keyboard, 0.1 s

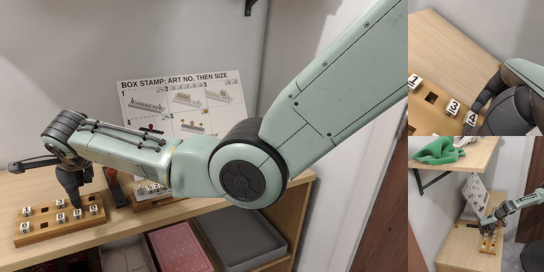R -309 465 575, -1 100 2, -40 -2 92, 13, tips 19 33 148, 20 78 150, 8 52 90, -13 48 80. Camera 508, 1 45 89, 100 -3 0

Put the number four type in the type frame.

> x5 thumb 0 2 0 index 0 -1 0
